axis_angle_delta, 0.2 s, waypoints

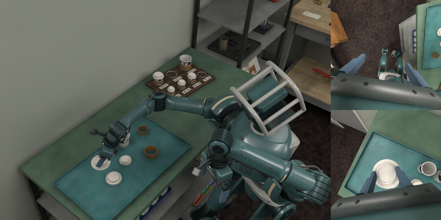R 620 -317 150, 39 -20 -90, -46 -89 0, 53. L 377 176 428, 0 0 -100, 0 -100 0, 110. Base. Camera 860 749 1422, -34 -65 -67, -90 44 2

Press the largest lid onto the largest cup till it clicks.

right position: -4.3 -3.7 0.2; rotation: -0.01 0.11 -0.99 4.5; gripper: 5.0
left position: 0.0 0.0 0.0
base: 0.0 0.0 0.0
